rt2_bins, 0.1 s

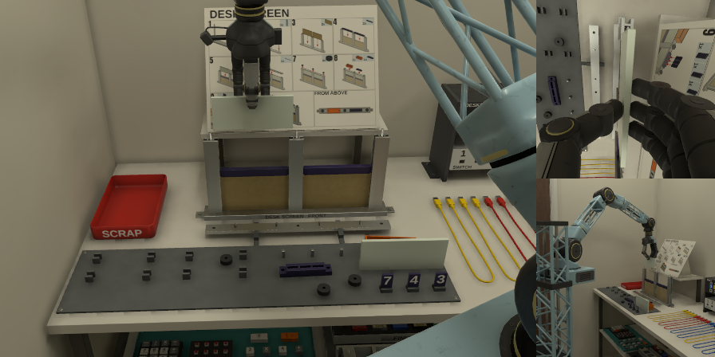R 873 -16 317, 7 -3 -100, 90 -43 8, 3, tips 0 -14 175, 30 13 178, 0 13 178, -30 13 177. Base. Camera -116 449 761, 76 -39 -52, -46 -89 -1

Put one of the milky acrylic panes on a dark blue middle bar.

0 128 127 123 128 128 128 255 128 128 128 128 128 128 128 128 128 128 128 128 128 128 128
